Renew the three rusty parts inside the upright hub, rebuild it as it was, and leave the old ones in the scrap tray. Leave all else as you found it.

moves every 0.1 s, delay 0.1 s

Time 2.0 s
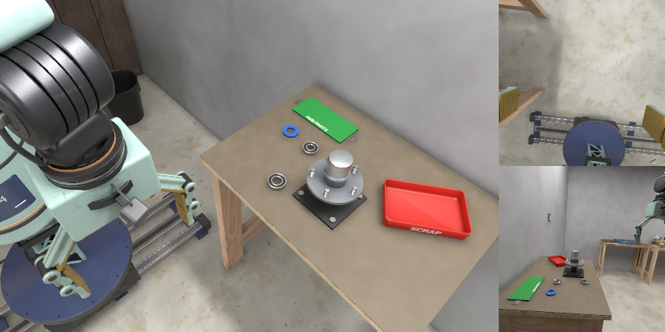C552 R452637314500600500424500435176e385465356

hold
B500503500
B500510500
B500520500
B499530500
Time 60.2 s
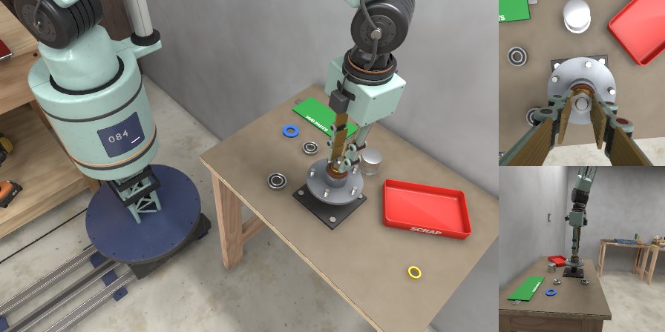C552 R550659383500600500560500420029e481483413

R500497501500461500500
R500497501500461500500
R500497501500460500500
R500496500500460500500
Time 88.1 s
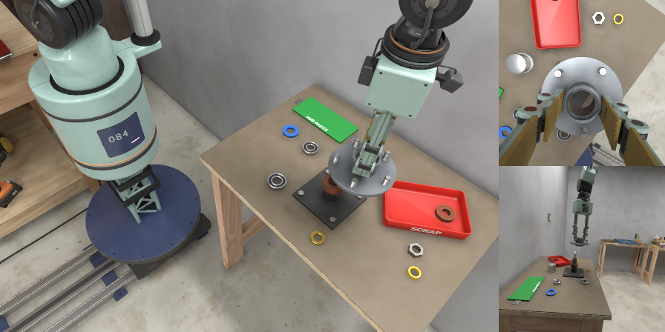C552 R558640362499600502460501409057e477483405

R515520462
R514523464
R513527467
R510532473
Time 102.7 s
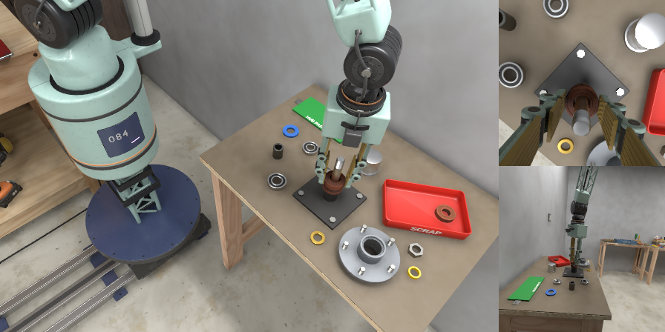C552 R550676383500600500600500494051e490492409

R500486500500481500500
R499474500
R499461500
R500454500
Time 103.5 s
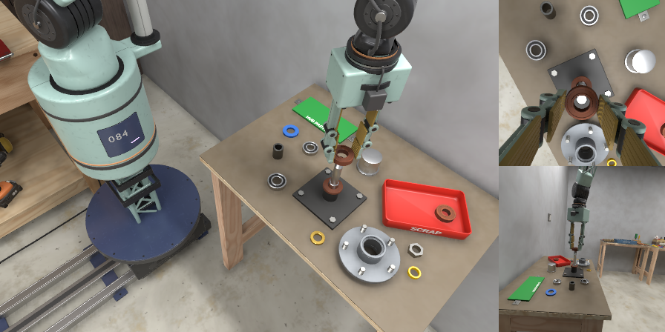C552 R551648383501600500599499512051e475478416

R536497493501532501500
R545507491500532500500
R549516490499532499500
R548519491499532498500
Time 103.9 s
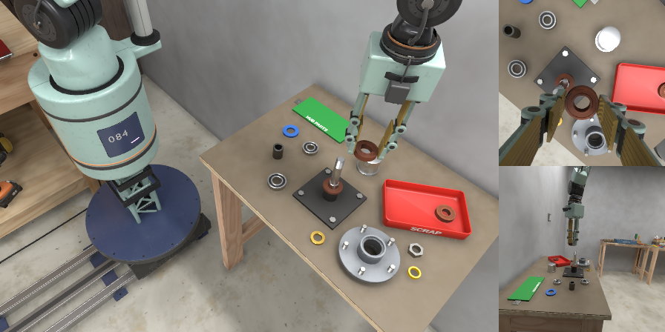C552 R566647380498600501594502465051e487488413

R547522491499532497500
R545524491499532497500
R544527491499532497500
R543529491499532498500
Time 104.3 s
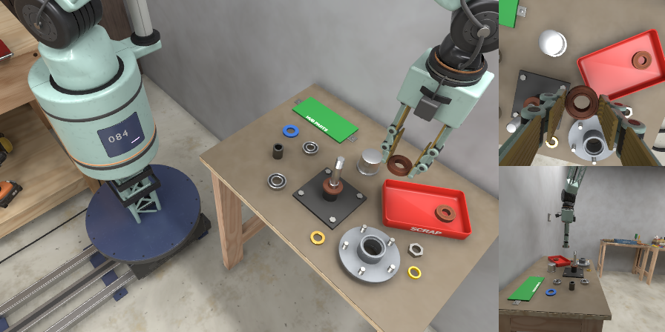C552 R586657376498600501566502425051e502504409

R541532492499532498500
R537533493498532498500
R531533495498532497500
R523530497499532497500
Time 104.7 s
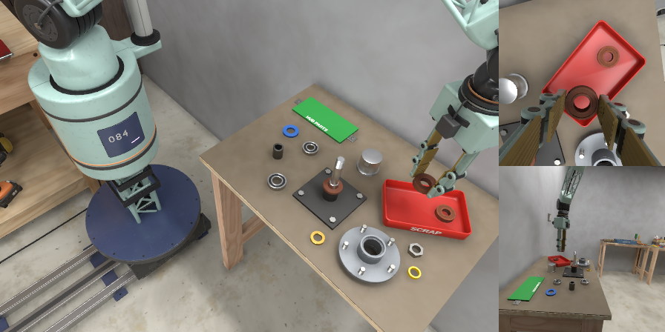C552 R603670373497600501523501403051e514521407

R512523498499532497500
R505515499499528498500
R501507500499516498500
R500503500500505499500
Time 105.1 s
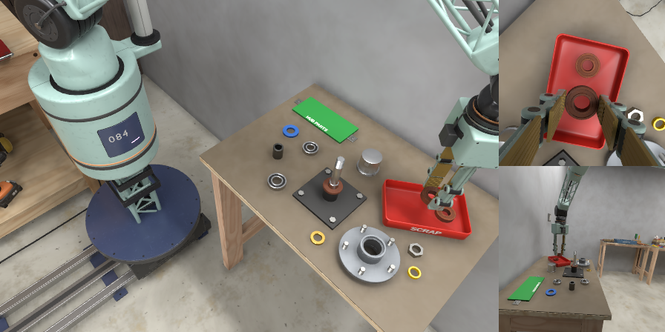C552 R608679372500600500480500402051e517526406

hold
hold
R500513500
R500526500
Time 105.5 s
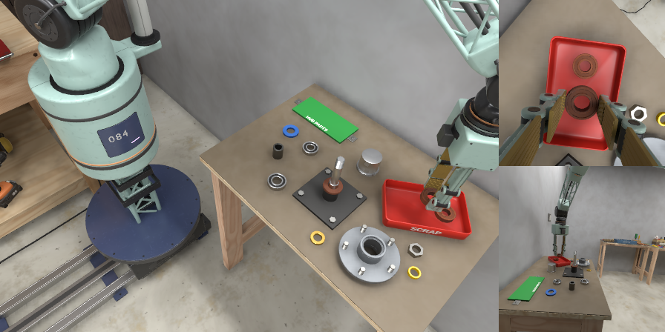C552 R608679372500600500479500402051e518527405

R501532500
R500526500
R500515500
R499508500
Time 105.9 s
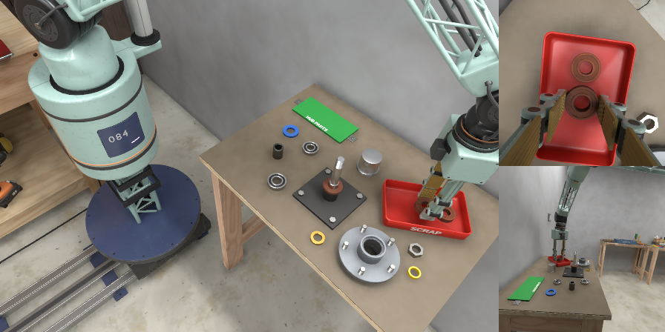C552 R608692372500600500479500402051e521534404

hold
hold
hold
R500500500500500500511
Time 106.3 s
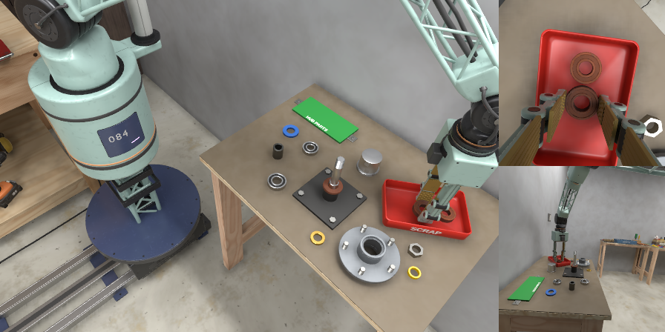C552 R608693372500600500479500402051e521534404

hold
hold
hold
R500499500
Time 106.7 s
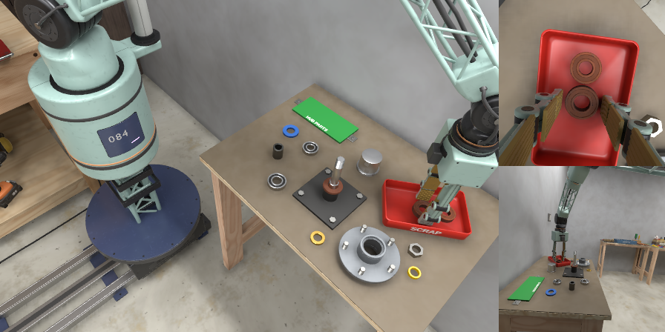C552 R608693372500600500479500402062e521534404

R500493500
R500486500
R500476500
R499469501500500501504
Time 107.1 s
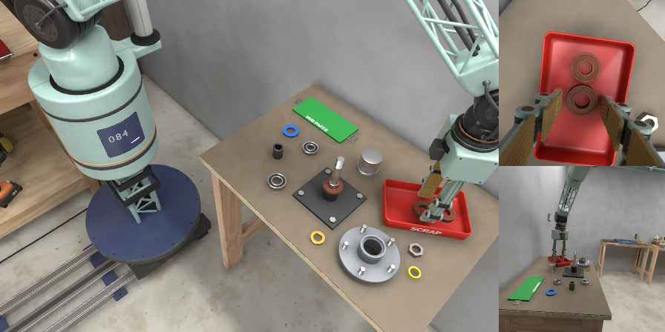C552 R608687372501600500479500402062e519531405

R491462502
R482461504
R471463505
R464466507
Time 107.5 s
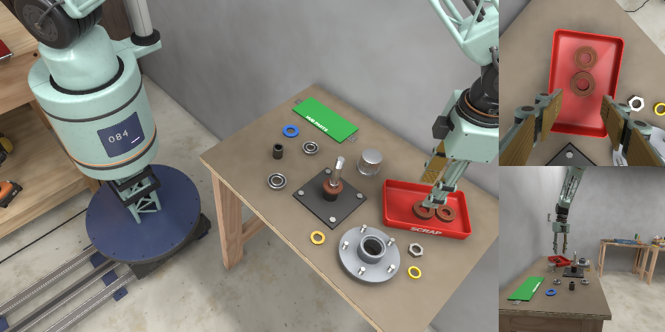C552 R600670373501600499479500402066e511516407

R459469508
R457471509
R456474509
R454476509
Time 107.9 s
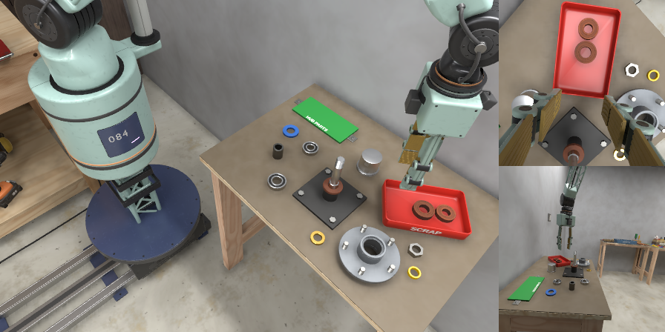C552 R582658377502600499479500402066e496497411

R453478509
R453481509
R453487509
R453493509
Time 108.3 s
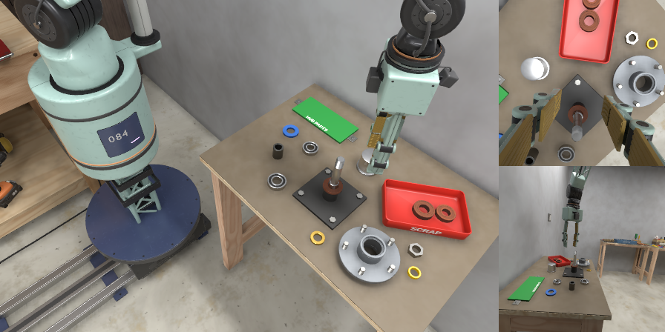C552 R562649381502600499479500402066e482483414

R462504508
R475516506
R488534502
R496546500
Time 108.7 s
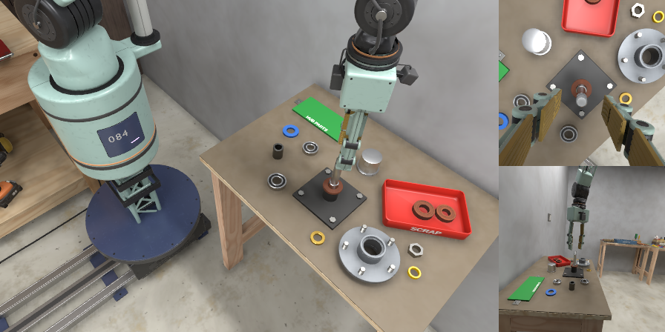C552 R550656383501600500479500402066e479482414

R500553500
R500551500
R500541500
R500530500
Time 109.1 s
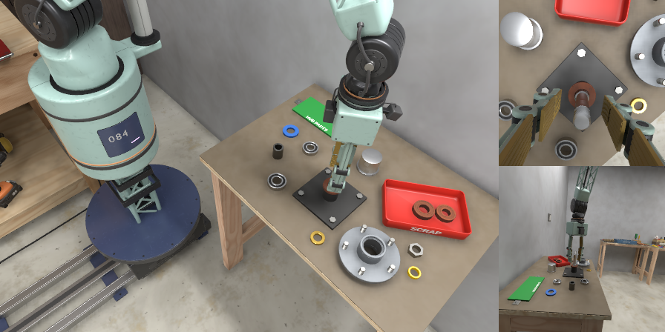C552 R550678383499600500479500402066e492494409

R500516500
R500507500
hold
R500500500
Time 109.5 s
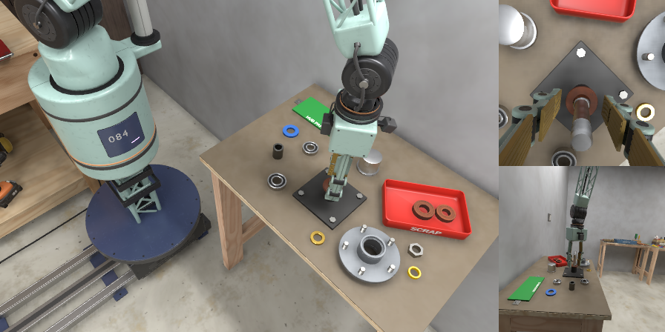C552 R550682383500600500479500402066e494497408

hold
R500500500500500500460
R500500500500500500460
R500500500500500500460
R500500500500500500460
